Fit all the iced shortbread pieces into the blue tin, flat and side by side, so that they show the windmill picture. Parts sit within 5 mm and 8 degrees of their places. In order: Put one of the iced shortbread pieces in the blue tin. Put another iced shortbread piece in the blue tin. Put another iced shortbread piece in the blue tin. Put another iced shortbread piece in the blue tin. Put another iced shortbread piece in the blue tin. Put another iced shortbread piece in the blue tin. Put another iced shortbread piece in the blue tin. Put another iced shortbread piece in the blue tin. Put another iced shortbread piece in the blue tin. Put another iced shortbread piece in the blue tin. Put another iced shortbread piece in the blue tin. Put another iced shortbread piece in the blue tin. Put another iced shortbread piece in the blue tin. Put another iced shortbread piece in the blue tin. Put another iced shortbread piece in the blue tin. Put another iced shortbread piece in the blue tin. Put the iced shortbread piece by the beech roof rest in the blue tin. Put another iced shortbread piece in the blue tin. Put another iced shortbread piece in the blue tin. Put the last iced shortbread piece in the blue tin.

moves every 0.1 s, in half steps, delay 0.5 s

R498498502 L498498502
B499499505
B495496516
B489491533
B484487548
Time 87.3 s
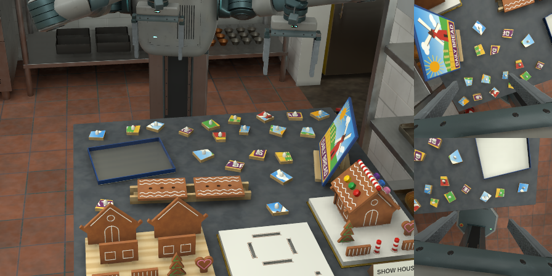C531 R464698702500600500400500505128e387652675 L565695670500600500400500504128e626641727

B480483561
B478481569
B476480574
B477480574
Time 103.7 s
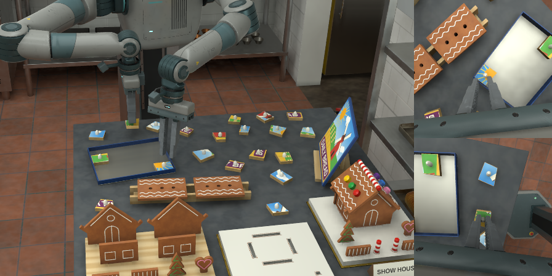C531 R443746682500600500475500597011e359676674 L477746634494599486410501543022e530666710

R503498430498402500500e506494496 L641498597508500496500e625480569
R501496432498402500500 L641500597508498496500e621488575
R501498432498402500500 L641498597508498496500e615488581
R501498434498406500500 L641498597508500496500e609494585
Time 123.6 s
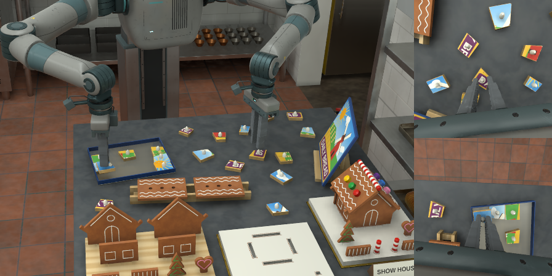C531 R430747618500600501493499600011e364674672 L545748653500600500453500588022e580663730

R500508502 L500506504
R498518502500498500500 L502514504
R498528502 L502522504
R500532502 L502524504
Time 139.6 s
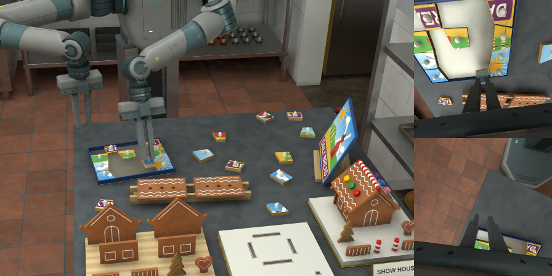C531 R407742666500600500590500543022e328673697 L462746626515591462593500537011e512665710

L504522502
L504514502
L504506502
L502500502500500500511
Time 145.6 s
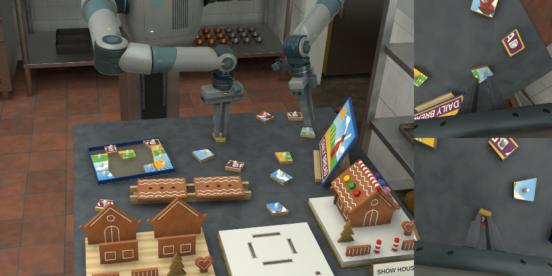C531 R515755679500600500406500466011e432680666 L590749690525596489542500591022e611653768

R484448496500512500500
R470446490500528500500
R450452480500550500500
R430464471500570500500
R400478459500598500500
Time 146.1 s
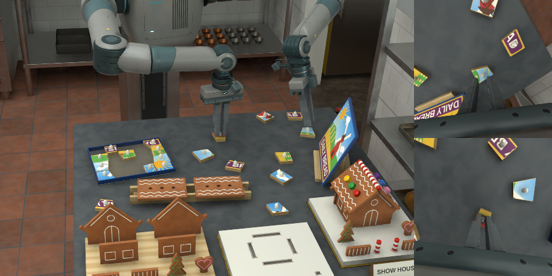C531 R515754679500600500406500466011e431680666 L590749690525596489542500591022e611653768

R376488447500622500500
R359494439500638500500
R355498437502646500500e358496501
R353498437502648500500
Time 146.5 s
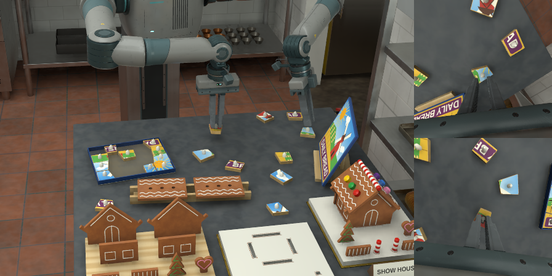C531 R510746676500600500401500484011e427675664 L590749690525596489542500591022e611653768

R355498437502650500500
R355498439500648500500
R355500439500648502500
R353500439500648502500
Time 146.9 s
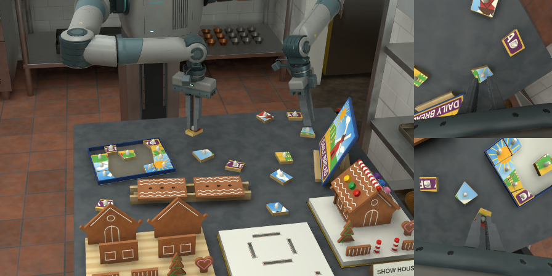C531 R490744667500600499413501550011e408674663 L590749690525596489542500591022e611653768

R357498439500646502500e390500539
R372500445500630500500e404498539
R392504453500610500500
R420514465500582500500
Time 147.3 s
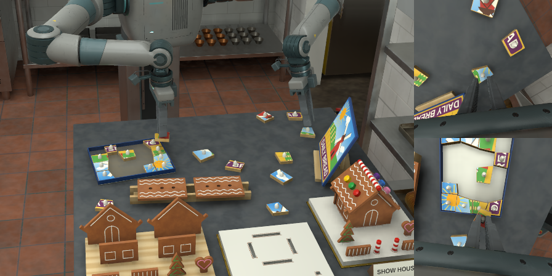C531 R466744657501600500482500598011e384674665 L590749690525596489542500591022e611654768

R442520475500560502500
R466516488500536502500
hold
R496500500
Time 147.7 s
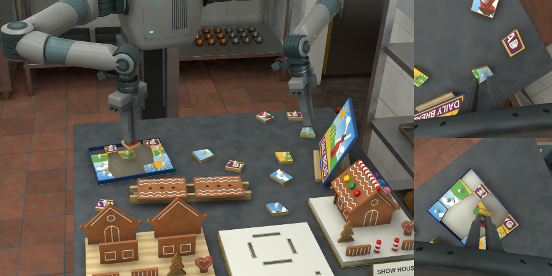C531 R443744647500600500559500581011e364674672 L590748690525596489542500591022e611653768

R500498502498500500500
hold
hold
hold
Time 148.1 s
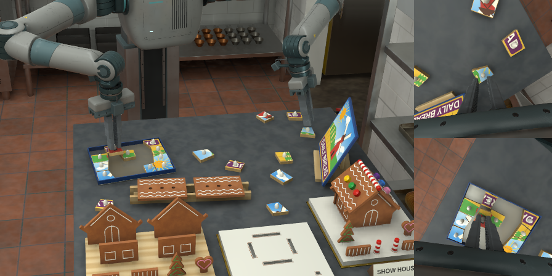C531 R434747642500600501583500556011e356675676 L590749690525596489542500591022e611653768

hold
hold
R502498502
R504498502
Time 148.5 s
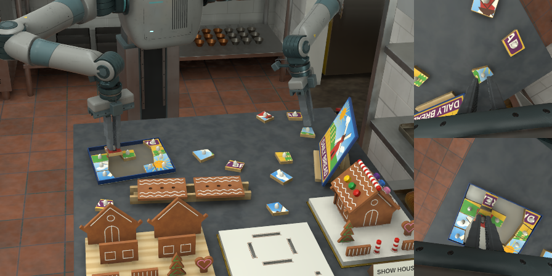C531 R433747642500600500583500556011e355675676 L590749690525596489542500591022e611653768

hold
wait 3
R498508502 L500506504
R498518502 L502514504
R498530502 L502524504
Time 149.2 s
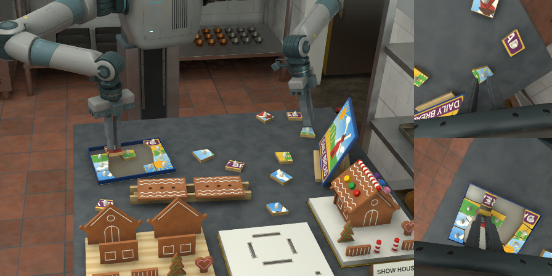C531 R434747642500600500583500556011e356675676 L590749690525596489542500591022e611653768

R500532502 L502526502
R500526506 L500524502
R498518508 L500518502
R498508508 L500510502
R498504506500500500511 L500504502498500500488
hold
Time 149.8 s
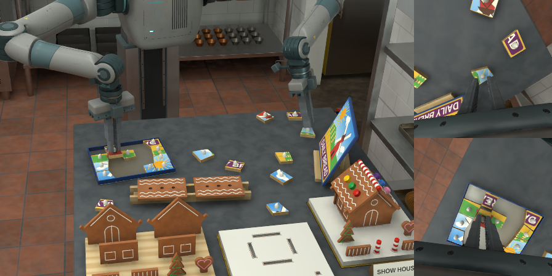C531 R434750642500600500583500556011e356676676 L590751690525596489542500591022e611654767

hold
L500500502500500500497
hold
hold
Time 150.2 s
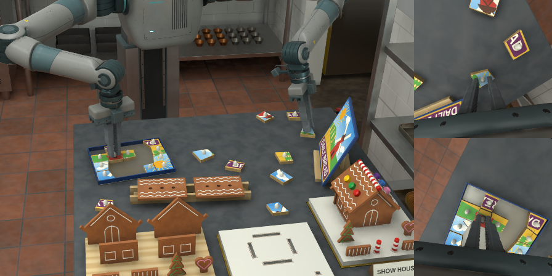C531 R434754643500600500583500556011e356678676 L590754690525596489542500591022e611656767

R500494502 L500496502
R500480502 L500482502
R498462500 L498464502
R494456498 L486448498500490500500
R486460494 L470446492500478500500
R474472486 L444454482500460500500e457470438
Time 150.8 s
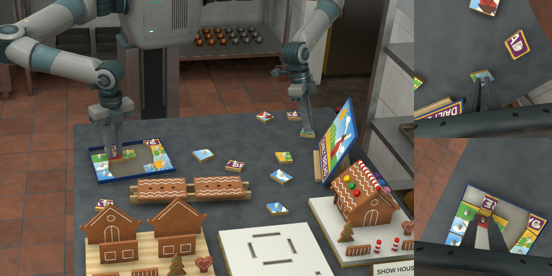C531 R433754643500600500583500556022e356678676 L590754690525596488542500591011e611657767

R462478476 L420466469500440500500
R450482466 L388478457500416500500
R440484459e478488514 L360490449500394500500e387500359
R434484455 L342496443500380500500e369512353
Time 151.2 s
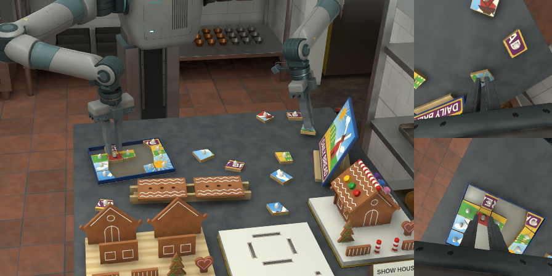C531 R433750643500600500583500556022e355677676 L590750690525596489541500591011e611655767

R432486455 L336498443500374498500e359520361
R436486459 L335498443500372500500e361528379
R444486464 L335498443500374500500e361530395
R456486472 L337498441498374500500e367536411
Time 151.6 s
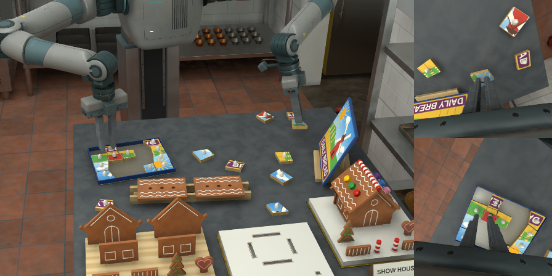C531 R428746639500600500583500556022e352675678 L578744685527596497511500599011e603650756

R468490480 L337498441498374500500e373538425
R482494490 L337498441498372500500e379540437
R492496496 L336500443498372500500e384538447
L337498441498372500500e390534457
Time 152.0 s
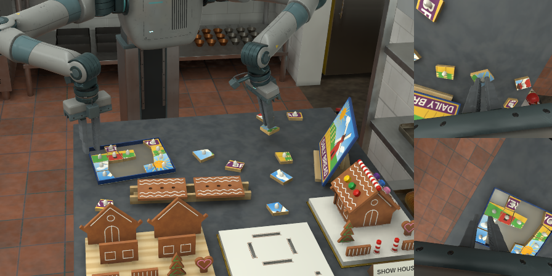C531 R417744631500600501583500556022e348673681 L552744675523596516444500583011e581652733

L337498441498374500500e396526467
L339498441498374500500e402520473
L339498441498372500500e410512481
L339498441498372500500e412508485
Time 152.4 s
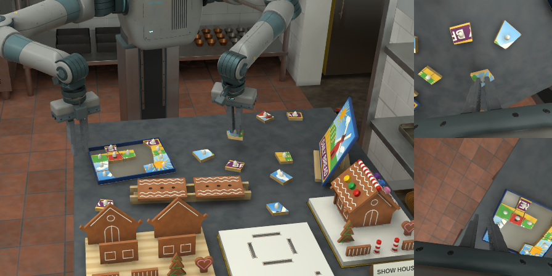C531 R411742627500600500583500556022e346673682 L527744666509596526406500533011e560657719

L340498443498374502500e412504485
L356500449498388502500e416500491
L380504457496406502500
L414512467496430500500
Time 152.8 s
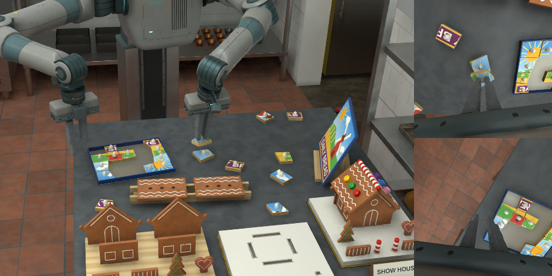C531 R410742627500600500583500556022e346673682 L496744654488596525412501453011e542661713

L442516477498450500500
L468512488498472500500
hold
hold
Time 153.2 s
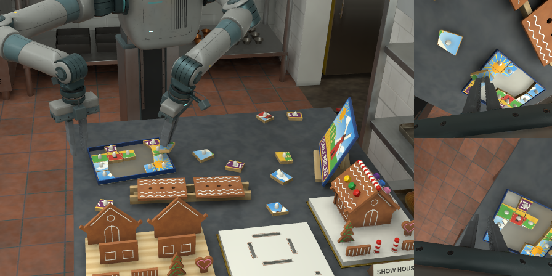C531 R410742627500600500583500556022e346673682 L469744644475596511465502406011e528662710

L502498504
hold
hold
hold
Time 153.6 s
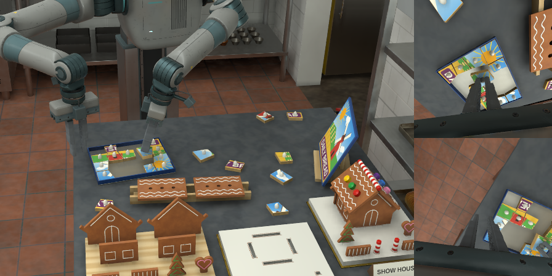C531 R410742627500600500583500556022e346673682 L457746639473596501498501400011e519662710

hold
L504498506
L506498506
hold
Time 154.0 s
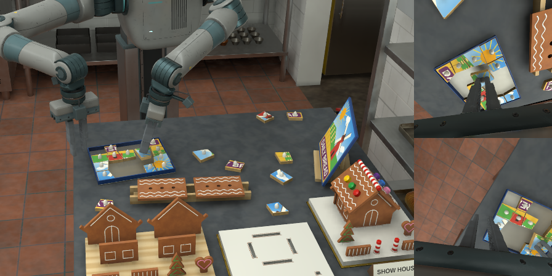C531 R410742627500600500583500556022e346673682 L457747639473596500500500400011e519662710

hold
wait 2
L504500504
L506502504500498500500
L506510504
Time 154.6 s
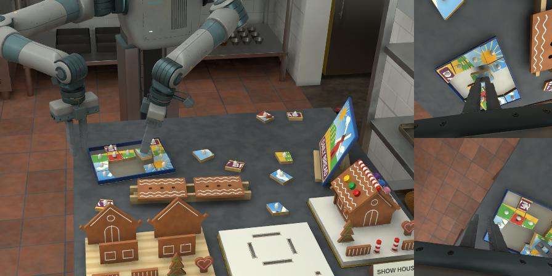C531 R410742627500600500583500556022e346673682 L457747639473596500499500400011e520662710

L504516502
L502526504
L502528502
L502526504
L502518502
hold
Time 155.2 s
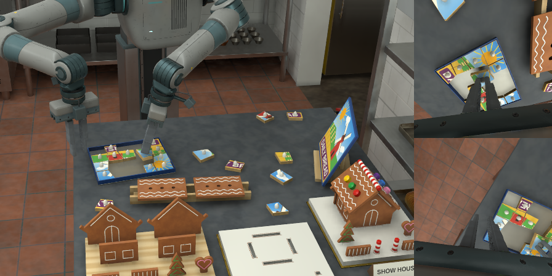C531 R410742627500600500583500556022e346673682 L458747639473596500500500400011e520662710

L500504504500500500511
hold
hold
hold
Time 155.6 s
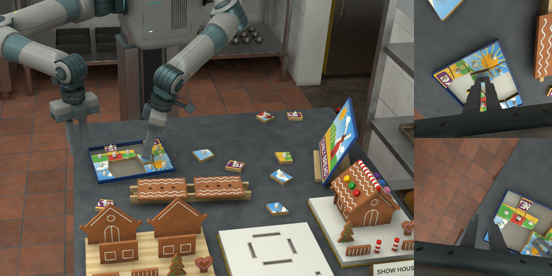C531 R410742627500600500583500556022e346673682 L458752639473596500500500400011e520665710

R504496504 L502494504
R520498508 L502478504
R542498514 L504462504
R574500523 L516454504498504500500
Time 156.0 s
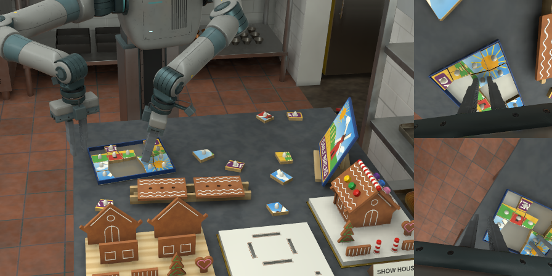C531 R410742627500600500583500556022e346673682 L458754639473596500500500400022e520667709

R598502529 L536458506498508498500
R618502533 L576472509498518496500
R628504535 L614486515500528492500
R634502537500498500500 L650494517500538490500e582492513
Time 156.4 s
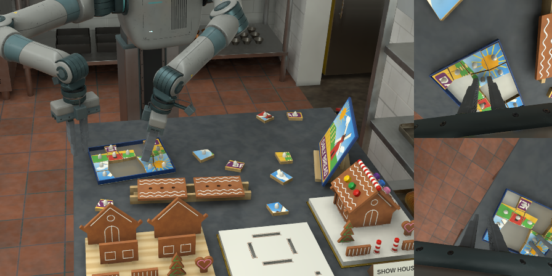C531 R412742627500600500583500556022e346673682 L458752639473596501500501400022e520666709

R636504539e594500457 L670496521498544488500
R636502539 L682496522498546486500
R634502539 L686498524496548486500
R634502537 L686498522496548486500e594498527
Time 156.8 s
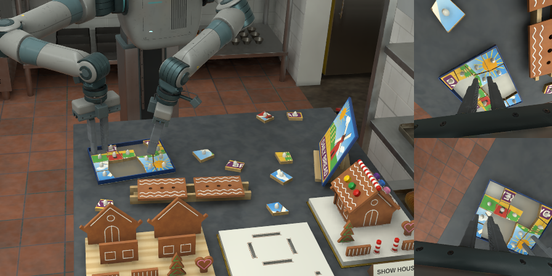C531 R427743631500600500583500556022e354673677 L465746640475597501494500400022e525662710

R634504537 L686498522494548488500e594496529
R634504537 L686498522494548488500e592494537
R634504539498498498500 L684498524494548488500e590496541
R634502539 L686498524492548488500e590500543
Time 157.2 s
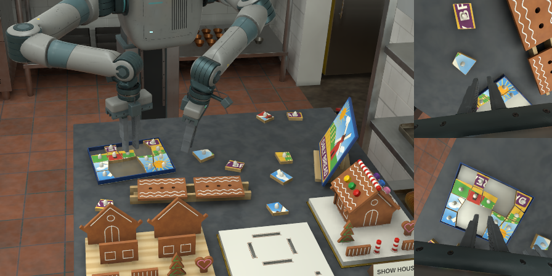C531 R450744637499600500583500556022e369674670 L493746643482598505470500405022e541659713

R632502537 L682496522492546488500e586502547
R618506533500498500500 L664500519492542490500e576506545
R600510529 L640504517492534492500
R574516523 L604512513494526494500
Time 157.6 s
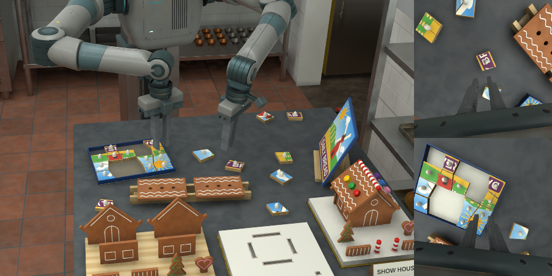C531 R472745643499600500583500556022e388674664 L524746646490599506445499417022e558657718

R552518516 L572516511496518496500
R528514510 L538514506498512496500
hold
hold
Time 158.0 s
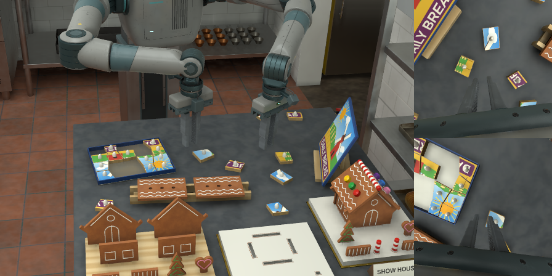C531 R494746649499600500582500557022e408675663 L553746649497600502425500434022e574656727

hold
hold
hold
L498498502
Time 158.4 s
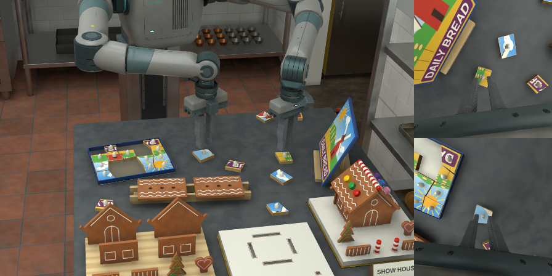C531 R502749651499600500582500558022e418676663 L565749650499600500418500443022e581658731

L496498500
hold
hold
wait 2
R498512500
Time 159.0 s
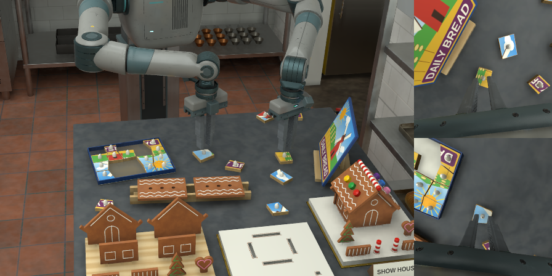C531 R502749651500600500582500558022e418677663 L566749650500600500418500443022e581658731

R498524500
R496534500
R498528500
R498520502
R498510502500500500487
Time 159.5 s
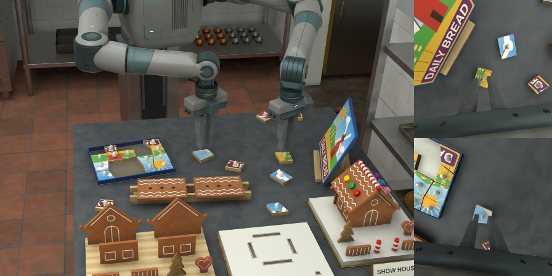C531 R502749651500600500582500558022e418677663 L565749650500600500418500443022e581658731

hold
hold
hold
R500496502
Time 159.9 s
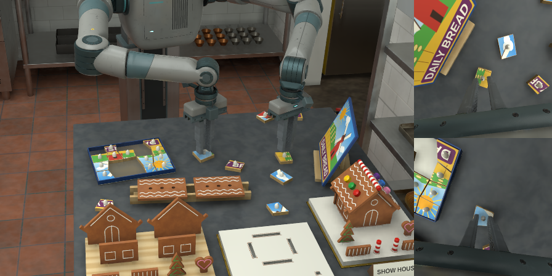C531 R502754651500600500582500558022e418679663 L565749650500600500418500443022e581658731

R500480502
R498462502500498500500
R484446498500490500500
R466444494500478500500
R442452485500458500500
R418464477500440500500
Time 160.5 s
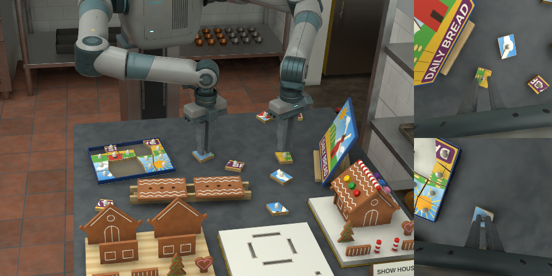C531 R502755651500600500582500558011e418680663 L565749650500600500418500443022e581658731

R386480467500418500500
R362490459500400500500
R344494455500388500500
R340496455500382500500
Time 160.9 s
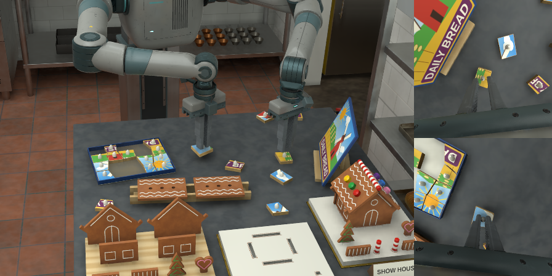C531 R500748650500600500579500562011e416676663 L565749650500600500418500443022e581658731

R348500459500388500500
R366504465500400500500
R394510471500420502500
R422518479500440502500e446502518
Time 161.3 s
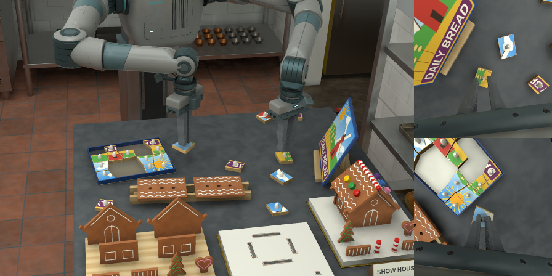C531 R484744645500600500547500588011e400674663 L565749650500600500418500443022e581658731

R452518488500462502500
L502498504
hold
hold
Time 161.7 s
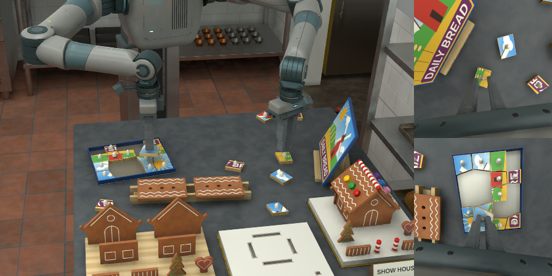C531 R458744638501600500484500599011e378674667 L565749650500600500418500443022e581658731

hold
R500500502
R500508502 L500506502
R498520504 L502514504
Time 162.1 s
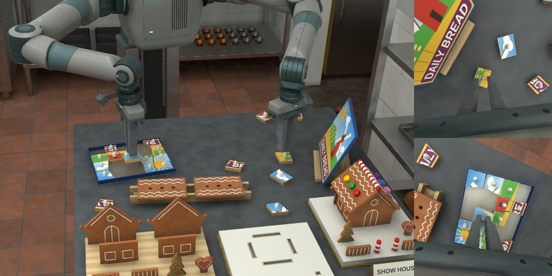C531 R448747635500600500458500591011e370675669 L565749650500600500418500443022e581659731

R500528504 L502522504
R500532504500498500500 L502526504
R502526506 L500524502
R504518508 L500518502e490514490
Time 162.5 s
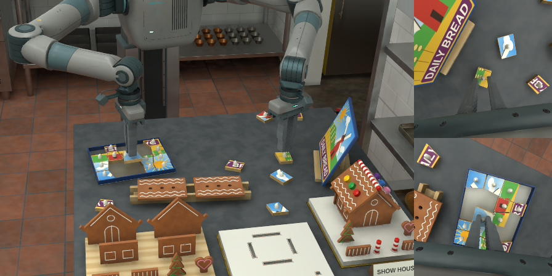C531 R448747634500600500457500591011e370675669 L565749650500600500418500443022e581659731

L500510502
R502502506500500500511 L500504504498500500488
hold
hold
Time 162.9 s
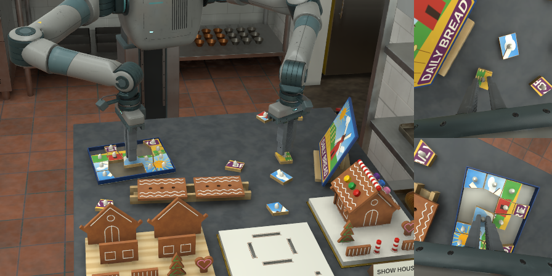C531 R447752635500600500457500590011e370677669 L565753650500600500418500443022e581661731

L502500502500500500497
hold
hold
R500496502 L500496502
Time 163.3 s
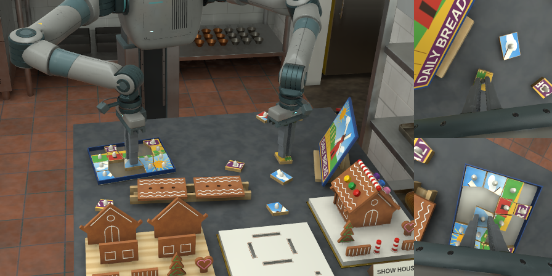C531 R448754635500600500457500590022e370678669 L565755650500600500418500443011e581662730

R502480502 L500480504
R500462502 L498462504
R494454508 L486446504500504500500
R482456516 L470444504500512500500
